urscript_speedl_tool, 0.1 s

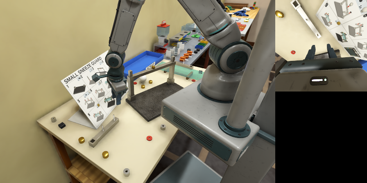R -112 482 649, -9 99 10, -47 -13 87, 40. Base. Camera 630, -1 56 83, 100 2 0

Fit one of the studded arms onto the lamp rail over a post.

speedl(in_tool([0.186, -0.064, 0.099, 0.23, -0.03, -0.90]), a=5)
rq_move(163)
set_base([0.000, 0.000, 0.00])
